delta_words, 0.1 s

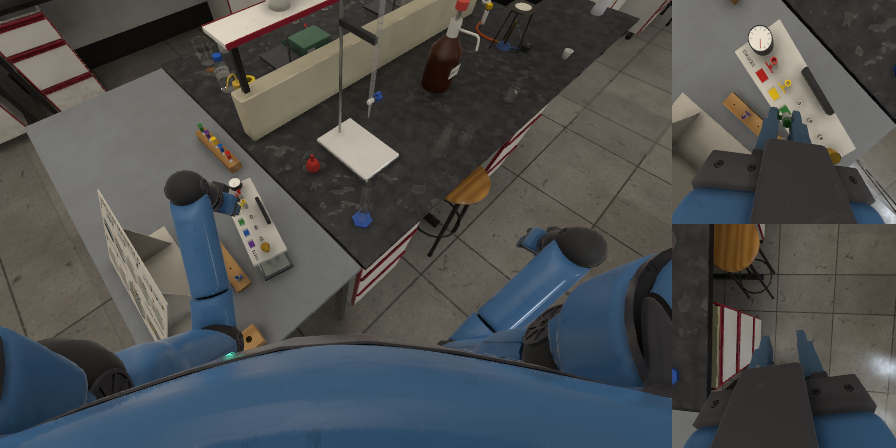R 506 660 295, 28 88 39, 81 0 -58, 36. L -291 656 411, 2 93 38, 97 7 -23, 19. Base. Camera 885, 0 88 48, 100 0 0

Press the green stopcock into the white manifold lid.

R right 0 L right 12 up 5 away 5 tipnear 2 ccw 17 tipright 3 close 19 B500500500
